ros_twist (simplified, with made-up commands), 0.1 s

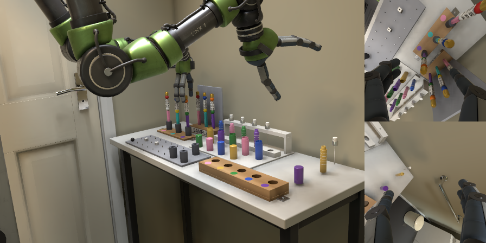R 578 -349 300, 78 -24 -58, 47 -39 79, 126, tips 0 -75 146, 12 74 147, -12 74 147. L 655 227 167, 0 0 -100, 83 56 0, 100, tips 0 59 146, 12 -58 147, -12 -58 147. Base. Camera -174 -952 416, 55 80 -24, 81 -58 -7

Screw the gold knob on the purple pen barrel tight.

right_twist: {linear: {x: 0.000, y: 0.000, z: 0.000}, angular: {x: 0.00, y: 0.00, z: 0.00}}
right_gripper: {position: 0.126}
right_thumb: {thumb_x: 0.000, thumb_y: 0.000, thumb_z: 0.000}
right_index: {index_x: 0.000, index_y: 0.000, index_z: 0.000}
right_middle: {middle_x: 0.000, middle_y: 0.000, middle_z: 0.000}
left_twist: {linear: {x: -0.003, y: 0.009, z: 0.070}, angular: {x: 0.00, y: 0.00, z: 0.00}}
left_gripper: {position: 0.100}
left_thumb: {thumb_x: 0.000, thumb_y: 0.000, thumb_z: 0.000}
left_index: {index_x: 0.000, index_y: 0.000, index_z: 0.000}
left_middle: {middle_x: 0.000, middle_y: 0.000, middle_z: 0.000}
cmd_vel: {linear: {x: 0.000, y: 0.000}, angular: {z: 0.00}}
